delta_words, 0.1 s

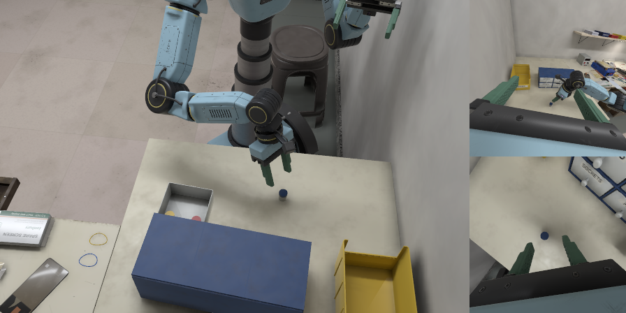R 119 946 680, 23 94 -26, -73 -2 -69, 56. L 300 630 875, -36 26 -89, -92 7 39, 110. Camera 1054, 0 79 62, 100 0 0

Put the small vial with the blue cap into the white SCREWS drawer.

R right 1 down 10 away 1 tipaway 2 tipleft 1 L right 0
